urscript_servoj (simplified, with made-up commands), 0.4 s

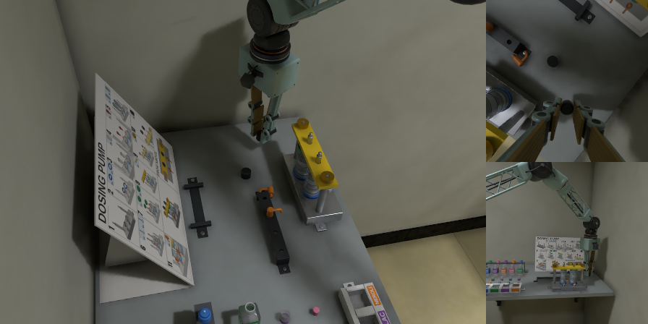R joints 68 55 75 0 49 84, 390 -880 74, 0 -1 -100, 47 -88 1, 24. Torso joints 167. Base. Camera 658 -42 885, -18 -66 -73, -98 22 4
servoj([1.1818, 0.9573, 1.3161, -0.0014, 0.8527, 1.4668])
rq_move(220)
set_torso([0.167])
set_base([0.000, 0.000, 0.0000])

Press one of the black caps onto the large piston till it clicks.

servoj([1.1917, 0.8203, 1.4068, 0.0033, 0.9141, 1.2377])
rq_move(232)
